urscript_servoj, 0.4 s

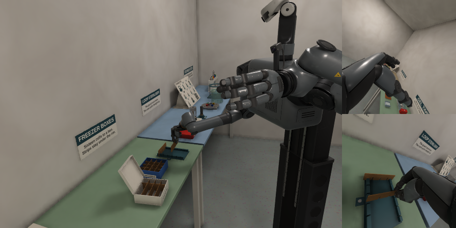R joints -22 28 1 105 -14 -71 86, 386 -525 89, 10 -7 -99, 25 -96 9, 0, tips 16 42 123, 24 52 124, 6 44 71, -13 40 63. L joints -33 75 64 141 -142 58 -49, 484 351 634, 94 -31 -17, -34 -91 -24, 96, tips 17 13 122, 29 -106 123, 6 -107 125, -18 -107 121. Torso joints 780. Camera 711 795 757, -21 -92 -33, -97 25 -7
servoj([-0.3776, 0.4850, 0.0146, 1.8330, -0.2517, -1.2477, 1.5080]) # right
rq_move(255) # right
set_thumb([0.016, 0.042, 0.123]) # right
set_index([0.024, 0.052, 0.124]) # right
set_middle([0.006, 0.044, 0.071]) # right
set_ring([-0.013, 0.040, 0.063]) # right
servoj([-0.5779, 1.3118, 1.1133, 2.4649, -2.4869, 1.0055, -0.8638]) # left
rq_move(0) # left
set_thumb([0.017, 0.013, 0.122]) # left
set_index([0.029, -0.106, 0.123]) # left
set_middle([0.006, -0.107, 0.125]) # left
set_ring([-0.018, -0.107, 0.121]) # left
set_torso([0.780])

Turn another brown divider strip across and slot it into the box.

servoj([-0.3812, 0.4900, 0.0296, 1.8725, -0.2346, -1.2817, 1.4851]) # right
set_thumb([0.019, 0.054, 0.118]) # right
set_index([0.023, 0.039, 0.118]) # right
set_middle([0.006, 0.044, 0.066]) # right
set_ring([-0.013, 0.041, 0.058]) # right
servoj([-0.5776, 1.3127, 1.1136, 2.4644, -2.4862, 1.0059, -0.8640]) # left
